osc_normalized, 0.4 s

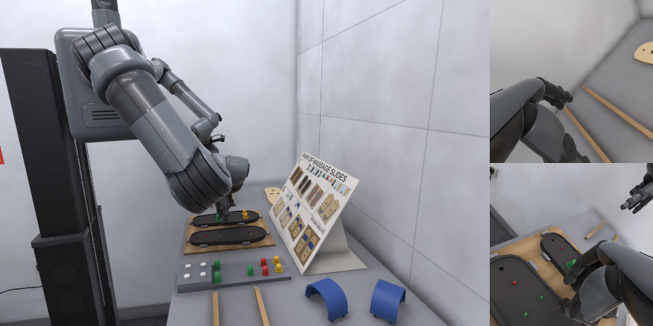R 334 66 84, 0 1 -100, -11 99 1, 20, tips 17 29 123, 25 65 124, 6 65 124, -13 40 67. L 360 403 173, 0 0 -100, -40 -92 0, 96, tips 17 12 122, 29 -106 124, 6 -107 125, -13 -40 67. Base. Camera 174 -812 479, 26 94 -23, 96 -27 -3

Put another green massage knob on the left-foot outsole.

[0.040, -0.560, -0.001, 0.000, 0.000, 0.000, 0.58, 0.000, 0.000, 0.000, 0.000, 0.000, 0.000, 0.000, 0.000, 0.000, 0.000, 0.000, 0.000, 0.000, 0.000, 0.000, 0.000, 0.000, 0.000, -1.00, 0.000, 0.000, 0.000, 0.000, 0.000, 0.000, 0.000, 0.000, 0.000, 0.000, 0.000, 0.000, 0.000, 0.000, 0.000]
